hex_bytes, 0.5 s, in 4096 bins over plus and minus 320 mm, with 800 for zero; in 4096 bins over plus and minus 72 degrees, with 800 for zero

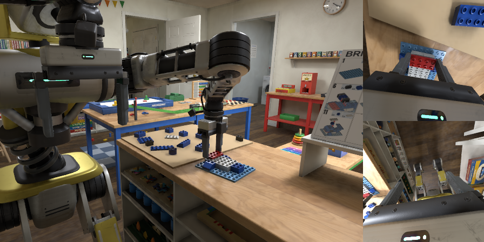R -155 95 386, 0 100 0, -78 0 -63, 110. L 112 300 795, 0 100 0, 71 0 70, 63. Base. Camera 1144, 0 23 97, 100 -1 0

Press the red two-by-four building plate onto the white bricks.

8008008008008008000008027F380D80080080084D800800800
